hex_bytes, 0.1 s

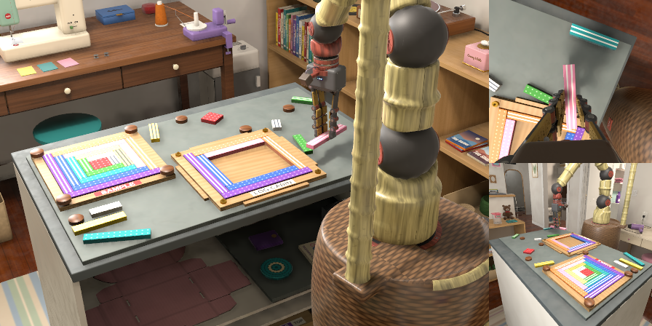R 190 834 1617, 3 100 -4, 74 -5 -67, 24. Base. Camera 920, -2 50 87, 100 3 0

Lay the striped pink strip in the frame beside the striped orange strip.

7AA7AD7FF7E4800712DD3800800800
